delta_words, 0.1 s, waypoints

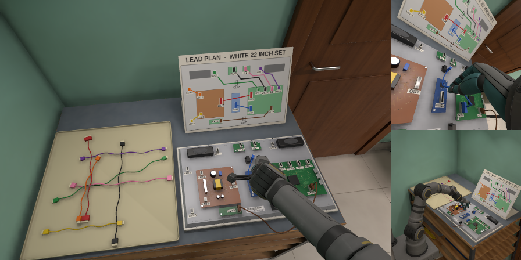R 186 656 305, 0 100 0, 38 0 93, 0, tips 13 35 105, 14 46 106, 5 37 61. Base. Camera 1601, 0 81 59, 100 0 0

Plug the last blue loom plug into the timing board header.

R right 1 up 3 tipaway 0t501515494i503483493m500500497 B500500500
